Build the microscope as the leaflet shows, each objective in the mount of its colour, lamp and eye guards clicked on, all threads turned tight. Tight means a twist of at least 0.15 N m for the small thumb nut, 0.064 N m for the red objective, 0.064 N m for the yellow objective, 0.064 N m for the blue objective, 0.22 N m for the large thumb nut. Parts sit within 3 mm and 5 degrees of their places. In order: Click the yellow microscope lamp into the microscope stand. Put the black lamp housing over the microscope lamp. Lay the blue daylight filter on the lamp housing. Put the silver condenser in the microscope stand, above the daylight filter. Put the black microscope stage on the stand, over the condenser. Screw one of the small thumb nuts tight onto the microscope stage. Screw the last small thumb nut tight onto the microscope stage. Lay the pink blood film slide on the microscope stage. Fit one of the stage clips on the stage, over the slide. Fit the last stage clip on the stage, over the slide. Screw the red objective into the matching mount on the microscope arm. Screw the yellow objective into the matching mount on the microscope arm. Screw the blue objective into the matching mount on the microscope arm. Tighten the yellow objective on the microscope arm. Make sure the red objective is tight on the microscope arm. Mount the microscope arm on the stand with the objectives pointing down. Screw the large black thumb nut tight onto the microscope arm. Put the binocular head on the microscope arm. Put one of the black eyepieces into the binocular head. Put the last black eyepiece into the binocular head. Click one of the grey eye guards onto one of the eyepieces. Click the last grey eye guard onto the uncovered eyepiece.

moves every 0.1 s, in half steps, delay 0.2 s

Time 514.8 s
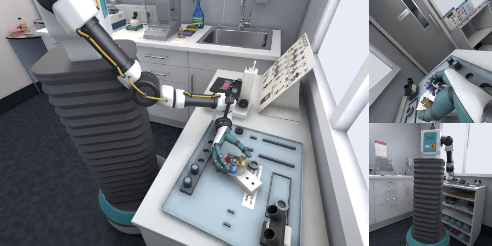C541 R537624346552520417415500447077t515503625i521595626m504593625r488594622l472604602e463582393

R498496502500500500500t500504500m500495500r500501500
Rt500504500i500497500m500495500r500501500
Rt500504500m500495500
Rt500504500i500497500m500495500
Rt500504500m500495500
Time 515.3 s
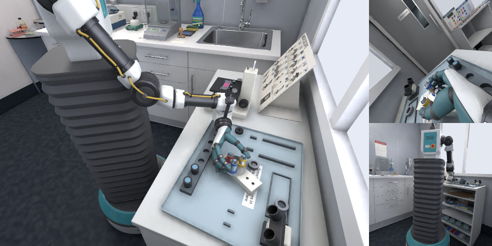C541 R537624346552520417415500447064t515509624i521590626m504585626r488594622l472604602e463582393

Rt500499500i500498500m500500499
Ri500497500m500501500
hold
Rt500499500i500497500
Ri500497500
Ri500497500
R498492500t500499500i500497500
R498484502t500502500i500500499m500499500
R498474502t500510500i500497500m500497500r500499500
R500466502t501519499i500493500m500495499r500498500l500499500
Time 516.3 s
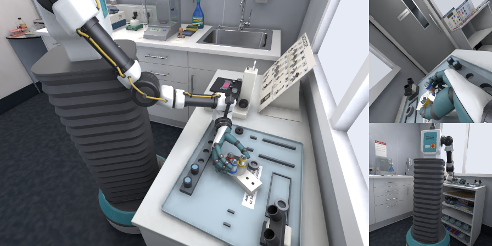C541 R537624346552520417415500447063t515508625i521584626m504585626r488594622l472604602e462583392

R500458500t501522497i500489499m500494498r500497500l500499501
R498456502t501516497i500490499m500492498r500497500
R498462502t501517496i500488498m500487499r500497500
R498472502t501512497i500490498m500488499r500497500
Rt500510498i500491499m500490500r500497500
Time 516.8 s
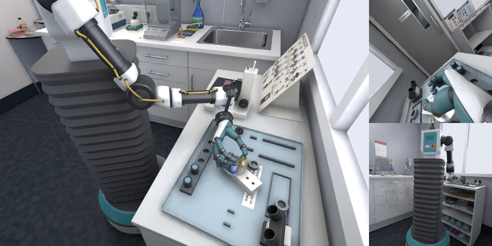C541 R537615346552521417415500447032t516529622i521574625m504579624r488591622l472603603e458585391

Rt500507498i500493499m500492499r500497500
Rt500505499i500494500m500494500r500497500
Rt498489505i500502502m500498502r500495500l500498501
Ri500502503m500498502r500495500
Rt499491504i500500502m500497501r500495500
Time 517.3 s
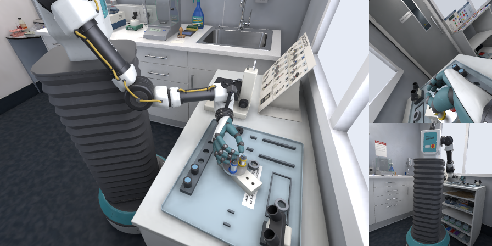C541 R537613346552520417415500447006t517543619i521561623m504565624r488586622l472603603e458585391

Rt500499501i500496500m500495500r500495500
Rt500502500i500493500m500495500r500495500
R500496502t500503500i500494500m500495500r499500500l500503498
Rt500503500i500494500m500495500
Ri500493500m500495500r500501500
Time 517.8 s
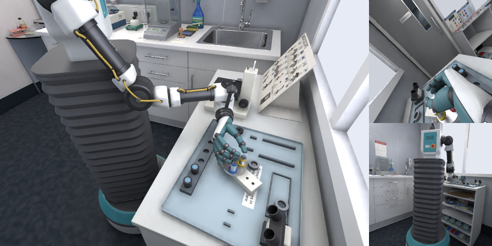C541 R537613346552520417415500447012t515533624i521559626m504560625r488580622l472601604e458585391

Rt500503500m500495500
Ri500496499m500494500
Rt500498500i500502500m500503500r500489501l498487506
Rt500485500i500520500m500519500r500487500l501471507
Rt500474500i500531500m500527500r500499500l501485506
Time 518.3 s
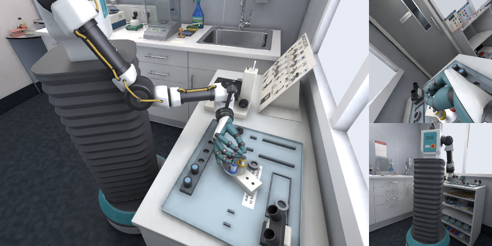C541 R537613346552520417415500447000t515537624i521550625m504552626r488582622l472604602e458585391

Rt500466500i500538499m500535500r500510500l502503500
Rt500471499i500532499m500527500r499522499l500515497
Rt500481499i500519499m500520499r499522499
R498496502r500513499l500507497
Rt500497500r500503499l500504498
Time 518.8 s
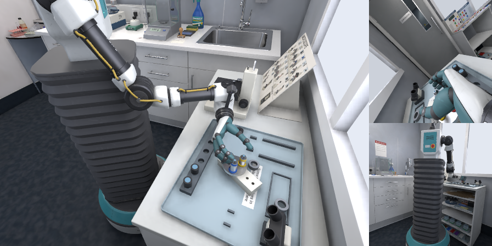C541 R537613346552520417415500447080t515499624i521596626m504593626r487593623l473595607e458585391

hold
Rr500499500
hold
hold
R498512502
R498528502
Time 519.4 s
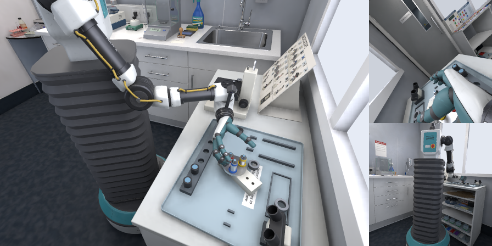C541 R537613346552520417415500447090t515494624i521599625m504599625r487600622l472600605e458585391

R499538504500500502500
R499538504
R499534504
R498526502502500500500
R498514502
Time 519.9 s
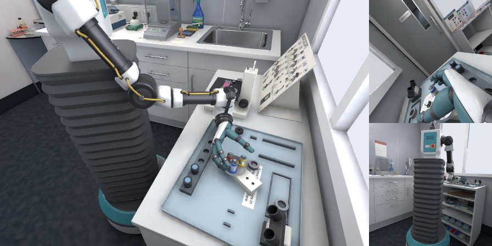C541 R537621346552520417415499447090t515494624i521599625m504599625r487600622l472600605e462583392

hold
hold
hold
Rt500506500i500494500m500495500r500495500l499502499
R500496500
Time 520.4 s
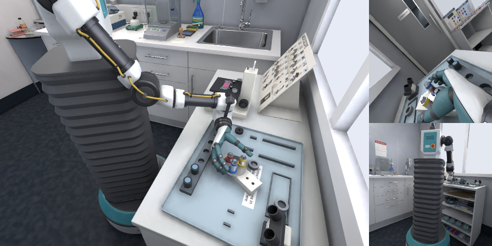C541 R537624346552521417415500447090t515494624i521599625m504599625r487600622l473600605e463582393

Rt500505500i500494500m500495500r500495500
R500496502498500498500t500505500i500494500m500495500r500495500l500502499
Rt500506500i500494500m500495500r500495500
Ri500494500m500495500r501500500
Rt500505500i500494500m500495500r500501500
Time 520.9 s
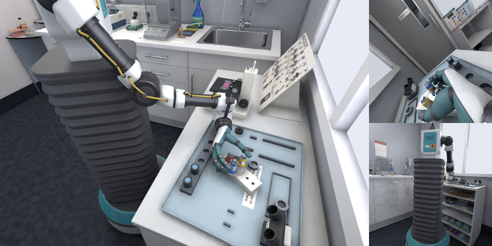C541 R537624346552521417415500447072t515503624i521589625m504591625r487593622l472604603e463582393

Rt500505500i500494500m500495500
Rt500505500i500499500m500495500
Rt500504500m500495500
Rt500504500m500500501
Rt500501500i500499500m500499500
Rt500507500i500495500m500498500r500499500
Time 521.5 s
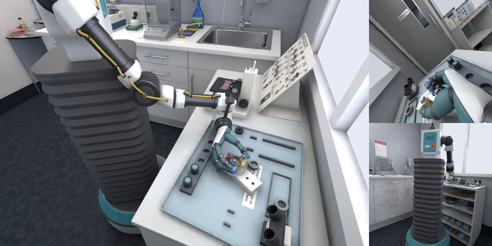C541 R537624346552521417415500447059t515511624i521585625m504585626r487594622l472604602e463582393

Rt501516499i500490500m500494499r500498500
Rt501525496i500485499m500492498r500496500l500499501
Rt501525496
Rt501525496i499485499m500491499r500496500
Ri499484499r500495500
hold
hold
hold
Ri500485498
Rl499500500
hold
Rt502525495
hold
hold
Rl501500500
hold
Rt501525496
hold
hold
Rl499500500
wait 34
Rm501491498
hold
hold
hold
Rr501495501
hold
hold
Rr500496500
Rr500497500
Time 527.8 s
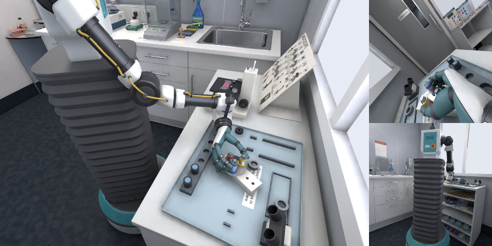C541 R537624346552520417415500447057t515512624i521584625m504584625r487593622l472604603e463582393

hold
Rr500496500
hold
hold
hold
Rt502526496
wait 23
R498494502
R498492502
R500490502
R500488502
R498484502
R496484499t504526496i500486499m500492499
R498484500
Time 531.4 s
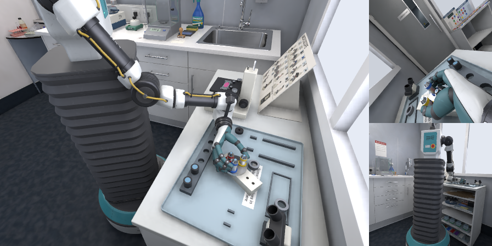C541 R537624346552521417415500447057t514512624i521583625m504584625r487593622l472604603e462583393

R498484502
hold
hold
R498494502t505526496
hold
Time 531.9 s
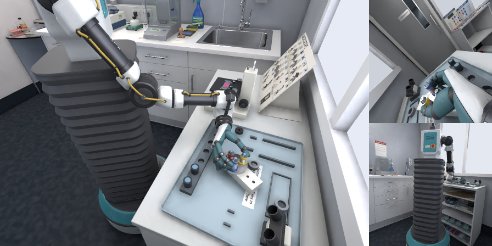C541 R537622346552521417415500447057t514512624i521583625m503584625r487593622l472604603e461583392

hold
hold
hold
hold
hold
hold
Rt504526495
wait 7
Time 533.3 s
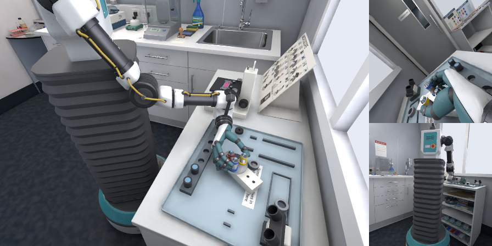C541 R537622346552521417415500447057t515512624i521584625m503584625r487593622l472604603e461583392

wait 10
Rr500496501
hold
hold
Rr500497500
hold
hold
hold
hold
Rt503526496
hold
hold
hold
hold
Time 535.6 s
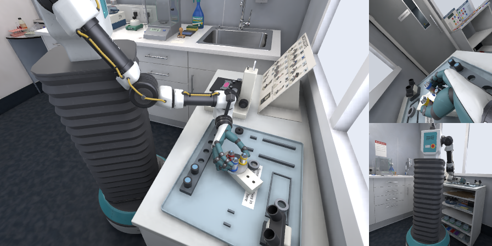C541 R537622346552521417415500447057t515512624i521584625m503584625r487593622l472604603e461583392

hold
hold
hold
hold
Rt504526495
hold
hold
hold
hold
hold
hold
hold
hold
hold
hold
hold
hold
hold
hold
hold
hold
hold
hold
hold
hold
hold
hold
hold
Rt504526496
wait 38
R498474502
R498454502
R498436502t505526496
R496432501
R498430502495500505500
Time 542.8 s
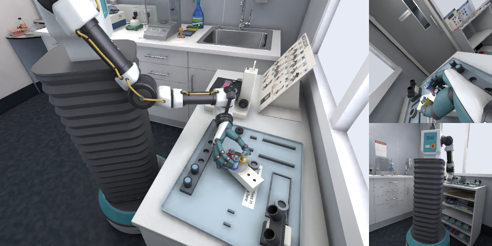C541 R537617346552521417415500447057t515512624i521584625m503584625r487593622l472604603e458585391

R498434500490500513500
R498452500483498524500t504526495
R498468498475496535500
R498480498470496540500
R498480498468496542500
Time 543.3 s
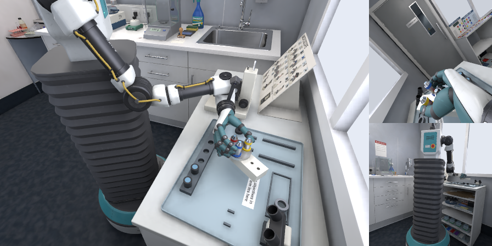C541 R537603346550521416417486447057t516512625i521584625m503584625r487592622l472604603e456586392

R496480499468496542500t502526496
R496478499468494542500
R496478497468494542500
R496478497468496542500t501527495
R496480497468496542500m501493499
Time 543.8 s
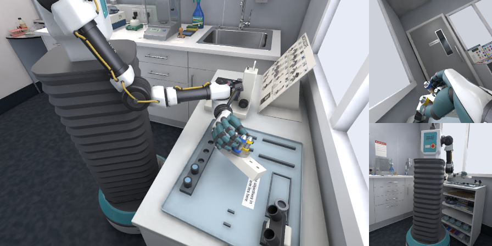C541 R537599345547516413433443453057t516511625i520583625m503583625r487592622l472604603e453587393

R498480498466494542500
R496480497466494540500
R496478497464494540500t500527495
R496478497464496540500
R497480495466496540500t499527495m501494499
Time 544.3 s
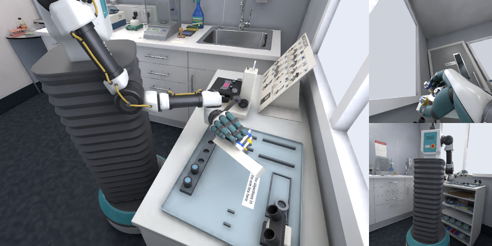C541 R537595343546509412462412471057t517511625i520583625m504582625r487591622l472604603e445590391

R497480495464494542500
R494480497464494540500r501498500
R494480497464494540500t498528495
R496480497464494540500
R497480495462494539500t497528495
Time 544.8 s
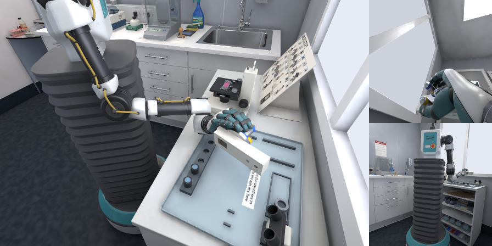C541 R537591342549499413497400499057t518510625i520582625m504582625r487590622l472604603e434592384

R496480497462494539500
R495480495462494539500t496528495
R497478495463494537500
R497480495463494537500
R497480495463494537500
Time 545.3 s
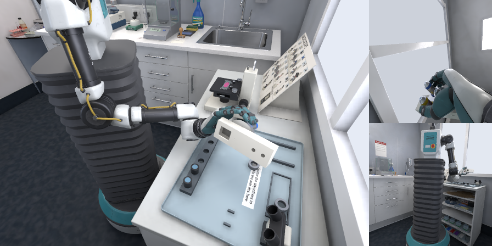C541 R536587341555490417530409530057t518510625i521582625m504582625r488590622l472604603e422591372

R495480495460494539500t495527495
R497478495461494537500
R497480495461494537500
R497480495461494535500
R497478495461494535500t495528495
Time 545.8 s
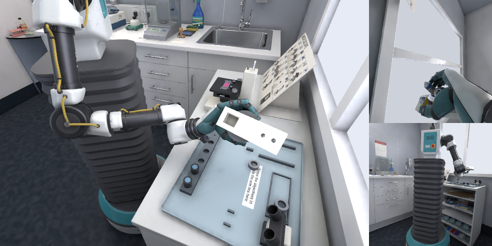C541 R536583339563483424553438558057t517510625i521582625m504582625r488590622l472604603e412582352

R499478496461496535500
R499480496461496535500t494528495
R498482498465496532500
R500482498472496525500
R500484500477496519500t496527495r500498500
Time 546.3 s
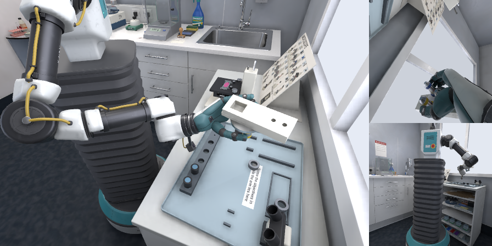C541 R536579338572481434563479575057t516511624i521582625m505583625r488591622l472604603e414559327

R500488500482498514500t497527495
R500492500489500509500
R500492500495500503500t498527495r499497500
hold
hold
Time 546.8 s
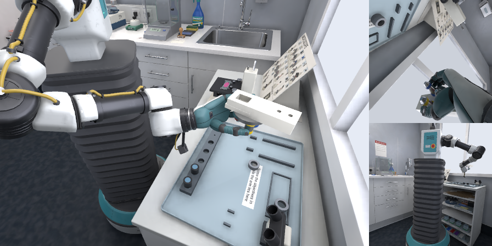C541 R536578337576481438563499578057t515511624i521583625m505583625r488592622l472604603e419544318

hold
R499494504498500500500
hold
hold
hold
hold
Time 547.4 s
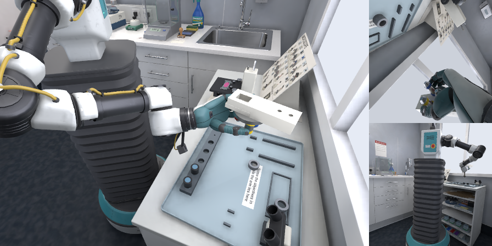C541 R536578338577481438563500578057t515511624i521583625m505583625r488592622l472604603e420544318

hold
Rt499527496
hold
hold
Rt498526495
hold
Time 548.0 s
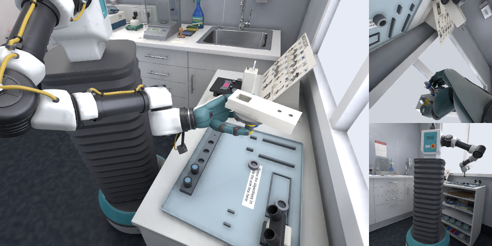C541 R536578338577481438563500578057t516512625i521583625m505583625r488592622l472604603e420544318

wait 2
B500501500
B501507504
B503518510
R501492508r500497500 B506530516
B508542521
B509551526
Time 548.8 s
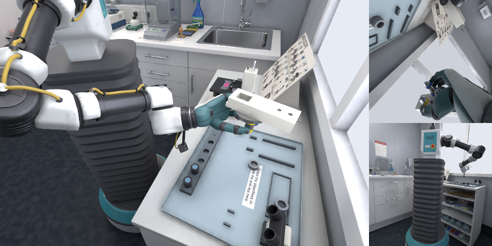C541 R537578343578481440561499579057t516512624i521583625m505583625r487592622l472603603e423544325

B510559531
B510562533
B511564534
Rt497526496 B510563533
B510560531
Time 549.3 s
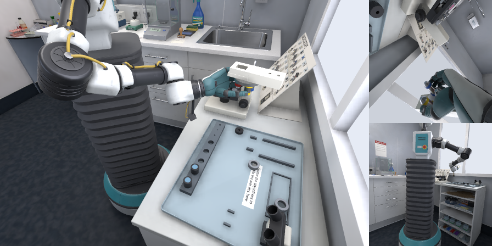C541 R547577390584481449552500585057t516512624i521583625m505583625r488592622l472604603e436544359

Ri500486499 B509556529
Rt497526495 B508548526
B506537520
B505527515
B503515508
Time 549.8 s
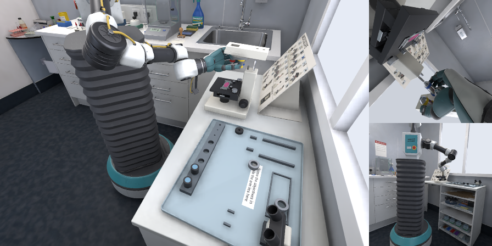C541 R551577435589481458543500590057t516512625i522583626m505583625r488592622l472604603e443544390

hold
hold
Rm499492499
hold
hold
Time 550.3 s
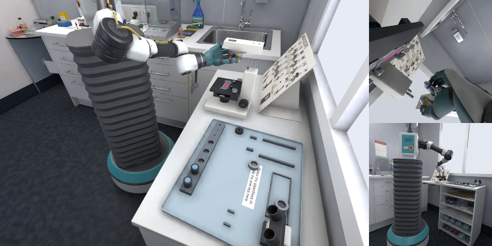C541 R552578442590481460541500591057t516512624i522584626m505584625r488593622l472604603e444544394

Rt496526495
hold
hold
hold
R498496502
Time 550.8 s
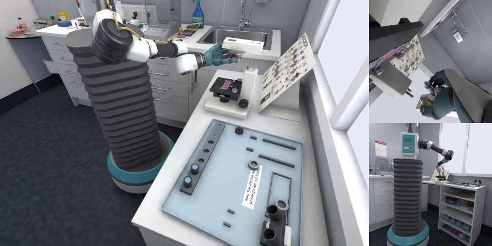C541 R551577443590481460541500591057t516512624i522584626m504584625r488593622l472604603e444544394

R497496504
hold
Rr500496500
hold
hold
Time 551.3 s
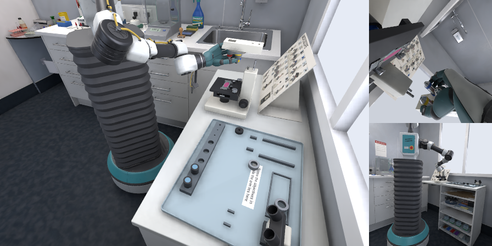C541 R551578443590481460541500591057t516512624i522584626m504584625r488593622l472604603e444544395

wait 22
Ri499485498
hold
hold
Rm500492499
hold
hold
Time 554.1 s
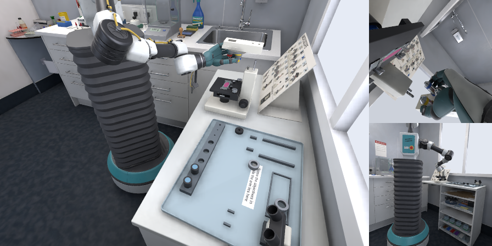C541 R551578443590481460541500591057t516512624i521583625m504584625r488592622l472604603e444544395

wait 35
R502502498
R505510495500502500500
R503508496
R500500500
hold
hold
hold
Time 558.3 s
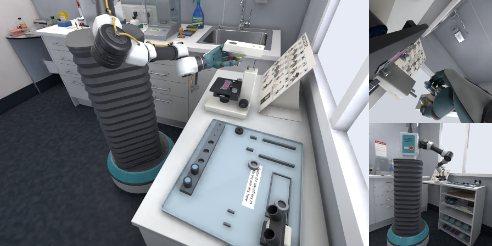C541 R552580442589481459542500591057t516512624i521583625m504583625r488592622l472604603e442547396

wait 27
Rt497526496
hold
Rt497526495
Ri500486499
hold
hold
hold
Rm500492498
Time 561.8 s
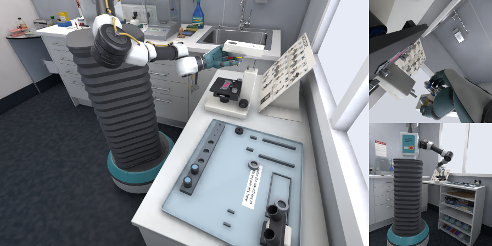C541 R552580442589481459542500591057t516512624i522583625m505583625r488592621l472604603e442547396

hold
hold
Ri499486499m500492499
hold
hold
hold
hold
hold
hold
hold
Rt498526496
hold
hold
hold
Rt497526495
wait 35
Rr501496501
hold
Rm499492499
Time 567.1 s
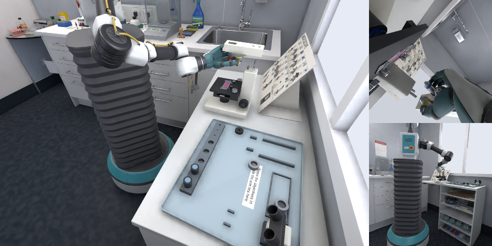C541 R552580442589481459542500591057t516512625i522584625m505584625r488592621l472604603e442547396

Rr500497500
hold
hold
hold
hold
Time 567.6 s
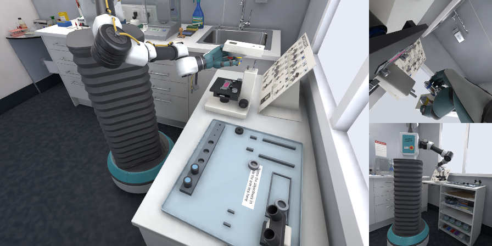C541 R552580442589481459542500591057t516512625i522584625m504584625r488593622l472604603e442547396

hold
hold
hold
hold
hold
hold
Rr500497500
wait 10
Rt496525495
hold
hold
Rm500492499
hold
Rr499496500
hold
hold
Rt497525496r500496500
hold
hold
Rt497526495
hold
hold
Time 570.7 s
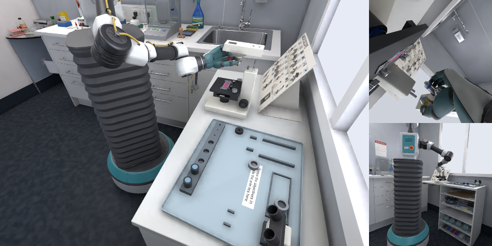C541 R552580442589481459542500591057t516512625i521584625m504584625r488593622l472604603e442547396

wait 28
Rt498526496
hold
hold
Rt498526495
hold
Rt497526495
hold
hold
hold
hold
hold
hold
hold
hold
hold
hold
R500508502496500497500
R500520502495500495500
R498526502497502494500
R497520504497500495500
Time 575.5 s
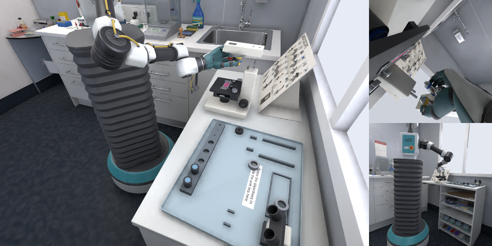C541 R552582442589479459542501591057t516512625i521584625m504584625r488593622l472604603e439552398

R499510504
Rr501496500
hold
hold
hold
hold
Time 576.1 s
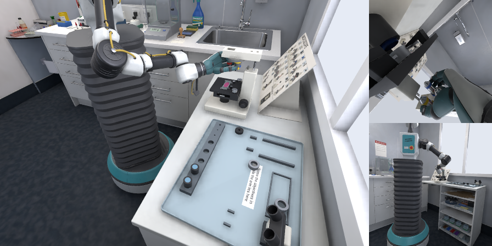C541 R552586442589477460542502591057t516512625i521584625m504584625r488592622l472604603e435559402

hold
hold
Rr500496500
hold
hold
hold
hold
Rm500492499
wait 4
Rr499496501
hold
hold
Rr500497500
hold
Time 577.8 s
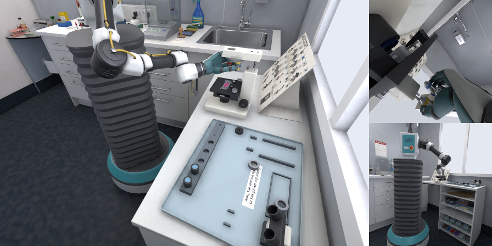C541 R552586442589477460542501591057t516512625i522584625m505584625r487593622l472604603e435559401

hold
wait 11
Rt496525495
hold
hold
hold
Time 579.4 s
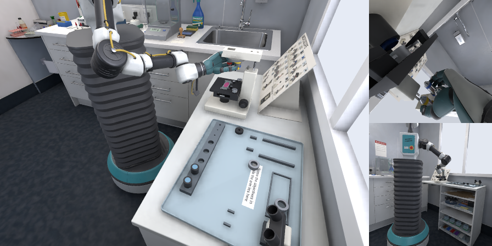C541 R552586442589477460542501591057t516512624i522584625m505584625r488593622l472604603e435559401

hold
hold
hold
Rt497525496
hold
hold
Rt497526495
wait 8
Rt498525496
hold
hold
Rt498526495
hold
R498500502
R498508502500502498500
R498514502
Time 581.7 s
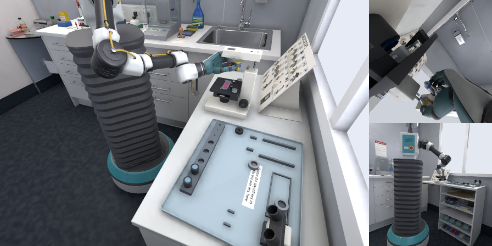C541 R552586442589477460542501591057t516512624i522584625m505584625r488593622l472604603e435559402

R500512502
R500506502
hold
Ri499485498
R497494504
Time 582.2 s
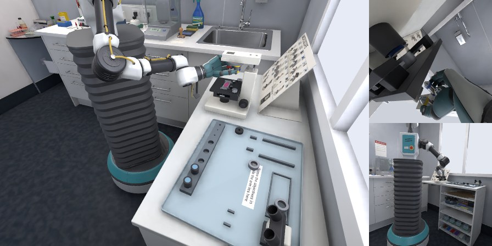C541 R552590442588477459542501591057t516512624i522584626m505584625r488593622l472604603e432565405

hold
Rr501497500
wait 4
Rr500497500
hold
hold
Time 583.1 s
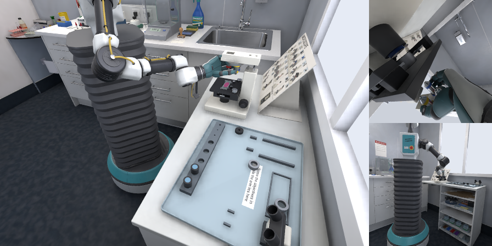C541 R552590442588477459542501591057t516512624i522584625m505584625r488593622l472604603e432565405

hold
hold
hold
Ri500485499
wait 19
Rt498525496
hold
hold
hold
hold
hold
hold
hold
Rt499526496
hold
Rt499526495
Rt498526495
hold
Ri499485498
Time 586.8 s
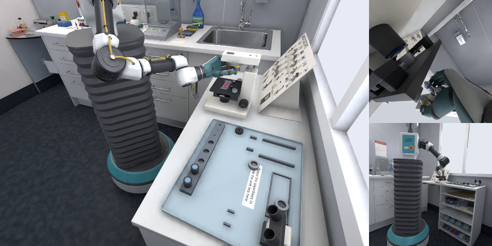C541 R552590442588477459542501591057t517512625i522584625m505584625r488593622l472604603e432565405

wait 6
Rt497525496
hold
Rt497525495
R500494502500498500500r500497500
R500494502502498502500t497526495
R500500502
R500506502
R500514502
